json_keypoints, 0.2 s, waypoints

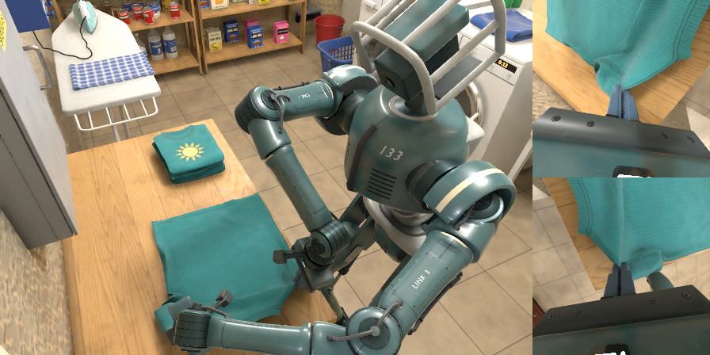R 323 76 92, 14 -24 -96, -7 -97 23, 2. L 597 62 81, 1 -53 -85, -11 84 -53, 3. Base. Camera 622 536 928, -31 -67 -68, -91 42 0
{"right": {"points": [306.1, 103.9, 207.8, 323.6, 86.4, 89.8, 322.0, 64.7, 94.9]}, "left": {"points": [595.4, 126.0, 182.2, 595.9, 71.6, 74.7, 598.3, 52.6, 86.7]}, "base": [0.0, 0.0, 0.000]}

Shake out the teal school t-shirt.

{"right": {"points": [306.4, 118.4, 195.8, 323.6, 99.6, 78.1, 322.0, 80.2, 82.6]}, "left": {"points": [596.8, 138.6, 170.3, 595.9, 86.8, 61.4, 598.7, 65.7, 74.2]}, "base": [0.0, 0.1, 0.000]}
